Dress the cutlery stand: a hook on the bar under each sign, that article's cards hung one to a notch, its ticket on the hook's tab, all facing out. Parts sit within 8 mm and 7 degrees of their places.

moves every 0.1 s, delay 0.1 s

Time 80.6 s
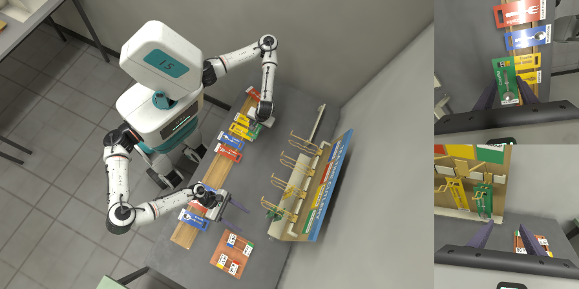C569 R543784269577550461455500411073e429716269 L568803390505599511409500541054e571724457

R467487468505500511500e460494499 L491492446481454500500
R471488471505500510500e467498500 L491493448479456496500
R476491477504500509500e479496502 L493493452479459493500
R482494482503500507500 L496493456480462491500
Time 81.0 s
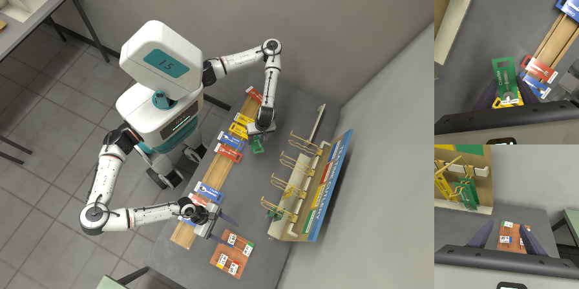C569 R529778255569564465455500411073e411713269 L564799367504599489404501473054e573721448

R487496488502500505500 L497492459482465488500e507499466
R491498492e494502500 L497493460484467487500e509510450
R495499495501501502500e496504499 L497492457485470485500e506510433
Re499503499 L497490454486475482500
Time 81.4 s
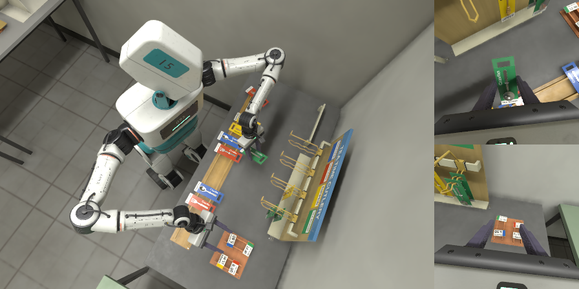C569 R522776250564570468455500411073e406712269 L562796349531591473432502427054e576721433

R500500500500500500500 L495488451486483479500
L494488449486492478500
L493488449487498478500
L493489450488500478500
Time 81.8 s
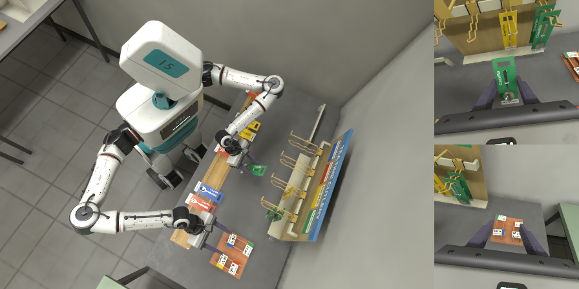C569 R522776249563571468455500411073e406713269 L560791328564570468454501411054e570722398

L495489449489500477500
L497490449489500477500
L499492453490501479500
L501494459491501482500
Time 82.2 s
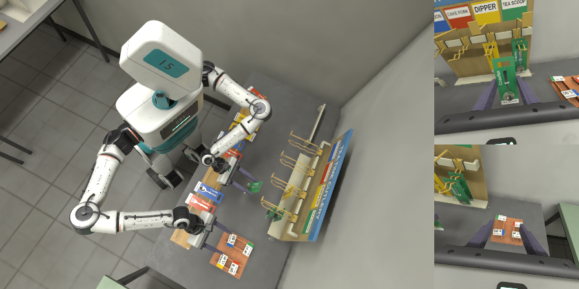C569 R522776249563571468455500411073e406713269 L557787305583538459455500411054e555728374

L502496470493501487500
L502498481496501491500
R500500500 L503499491
L502500497
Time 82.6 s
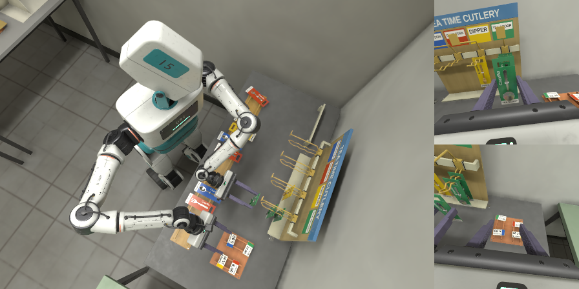C569 R522776249563571468455500411073e406713269 L557785291588515455454499411054e545734364

hold
L501500500500500499500
L500501500
L500501500500500500500
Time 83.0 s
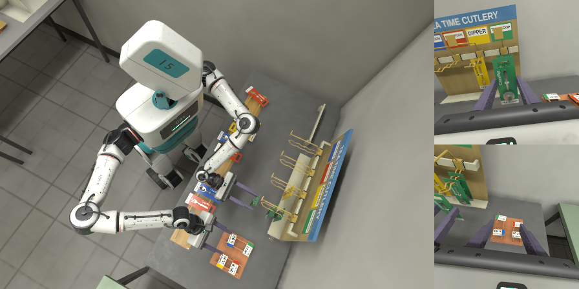C569 R522776249563571468455500411073e406713269 L558785290588514455454500411054e544734364

hold
L505499498500500501500
L511499495501500502500e502493502
Re501498501 L516501492e503495503
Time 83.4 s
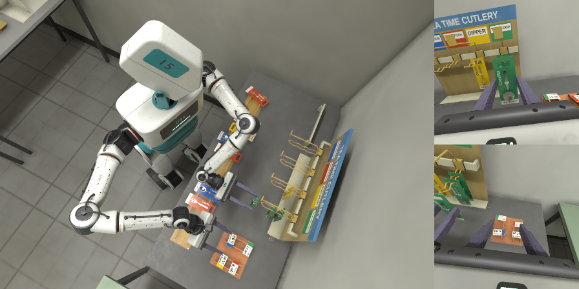C569 R522776249563571468455500411073e406713269 L558785290588514455454500411054e544734364

L519503491
L520505491
L518507491500500500512
L512507494
